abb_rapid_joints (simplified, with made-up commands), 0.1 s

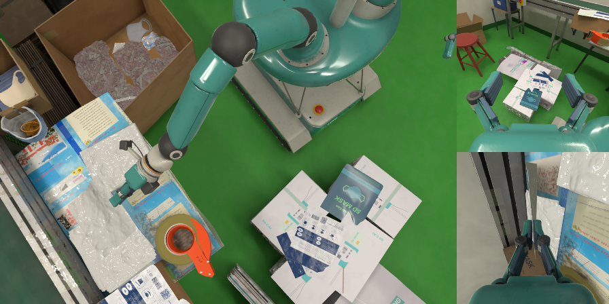R joints 79 20 95 36 -19 -123, 144 -862 743, 0 -87 -49, 0 49 -87, 2. L joints -13 -6 142 107 29 39, 416 29 897, 59 -75 -29, -78 -62 3, 96. Torso joints 281. Camera 406 -679 1809, -17 12 -98, 60 80 -1
T_ROB_R: MoveAbsJ [78.7,20.4,94.6,36.4,-18.6,-122.9], v10, fine, tool0;
T_ROB_R: g_MoveTo 1.6;
T_ROB_L: MoveAbsJ [-13.1,-6.2,141.8,106.8,28.5,39.5], v10, fine, tool0;
T_ROB_L: g_MoveTo 96.0;
Set_torso [281.1];

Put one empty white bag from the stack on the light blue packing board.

T_ROB_R: MoveAbsJ [85.4,20.0,93.7,17.2,-14.8,-105.8], v800, fine, tool0;
T_ROB_R: g_MoveTo 0.0;
